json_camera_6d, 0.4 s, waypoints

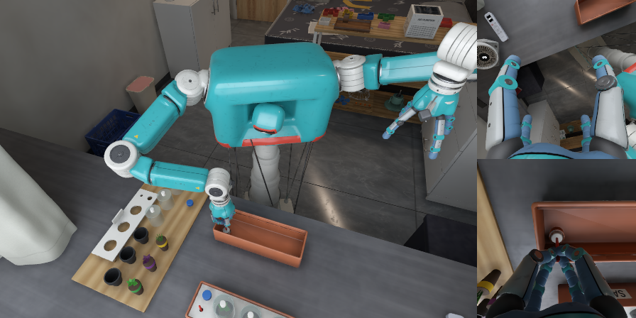R -49 218 986, 6 69 72, 40 65 -65, 2, tips 0 -5 124, 8 0 124, 0 11 124, -8 0 124. L 430 -64 670, 4 68 73, -100 7 -1, 126, tips 0 73 123, 73 0 123, 0 -73 123, -73 0 123. Base. Camera 967, -4 -68 -73
{"right": {"position": [-0.049, 0.218, 0.986], "rotation": [0.914, -0.328, 0.237, 0.400, 0.648, -0.648], "gripper": 0.002, "thumb": [0.000, -0.005, 0.124], "index": [0.008, 0.000, 0.124], "middle": [0.000, 0.011, 0.124], "ring": [-0.008, 0.000, 0.124]}, "left": {"position": [0.430, -0.064, 0.670], "rotation": [0.059, 0.731, -0.680, -0.997, 0.072, -0.009], "gripper": 0.126, "thumb": [0.000, 0.073, 0.123], "index": [0.073, 0.000, 0.123], "middle": [0.000, -0.073, 0.123], "ring": [-0.073, 0.000, 0.123]}, "base": [0.000, 0.000, 0.000]}

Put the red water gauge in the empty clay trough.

{"right": {"position": [-0.050, 0.217, 0.985], "rotation": [0.914, -0.328, 0.237, 0.400, 0.648, -0.648], "gripper": 0.022, "thumb": [0.000, -0.021, 0.123], "index": [0.021, 0.000, 0.123], "middle": [0.000, 0.023, 0.124], "ring": [-0.021, 0.000, 0.123]}, "left": {"position": [0.430, -0.063, 0.670], "rotation": [0.059, 0.731, -0.680, -0.997, 0.072, -0.009], "gripper": 0.126, "thumb": [0.000, 0.073, 0.123], "index": [0.073, 0.000, 0.123], "middle": [0.000, -0.073, 0.123], "ring": [-0.073, 0.000, 0.123]}, "base": [0.000, 0.000, 0.000]}
